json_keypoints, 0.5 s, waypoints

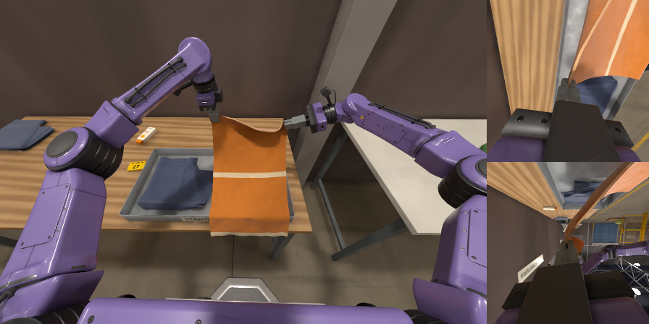R 633 -150 282, 7 93 -37, -98 0 -18, 3. L 641 120 301, 17 -8 -98, -98 0 -17, 3. Base. Camera 128 2 645, 66 2 -75, 3 -100 0
{"right": {"points": [624.9, -261.0, 326.6, 644.1, -149.8, 284.3, 621.9, -149.7, 280.2]}, "left": {"points": [620.7, 130.0, 419.3, 630.0, 120.3, 299.5, 652.6, 120.2, 303.5]}, "base": [0.0, 0.0, 0.000]}

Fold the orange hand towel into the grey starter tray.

{"right": {"points": [638.3, -261.0, 259.2, 655.9, -150.0, 215.9, 636.2, -150.0, 212.6]}, "left": {"points": [631.1, 130.4, 353.9, 640.4, 120.5, 234.2, 660.2, 120.5, 237.4]}, "base": [0.0, 0.0, -0.001]}
